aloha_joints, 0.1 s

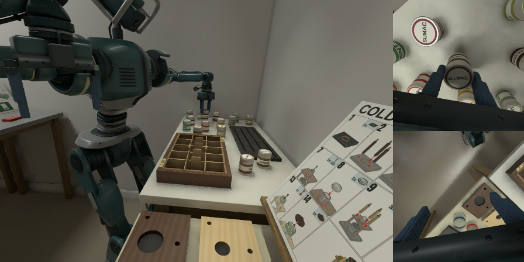R joints 107 93 -76 133 -68 113 -120, 258 -361 263, -1 0 -100, 26 97 0, 110. L joints 107 121 -106 126 82 -93 -18, 213 493 100, 1 -1 -100, 39 92 0, 48. Torso joints 425. Base. Camera 649 -575 347, -39 86 -32, 90 43 5
[1.861, 2.120, -1.855, 2.199, 1.435, -1.624, -0.307, 0.44, 1.876, 1.620, -1.327, 2.322, -1.181, 1.978, -2.098, 1.00, 0.425, 0.000, 0.000, 0.000]

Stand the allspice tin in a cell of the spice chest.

[1.868, 2.063, -1.741, 2.237, 1.525, -1.727, -0.221, 0.36, 1.876, 1.619, -1.327, 2.320, -1.182, 1.979, -2.098, 1.00, 0.425, 0.000, 0.000, 0.000]
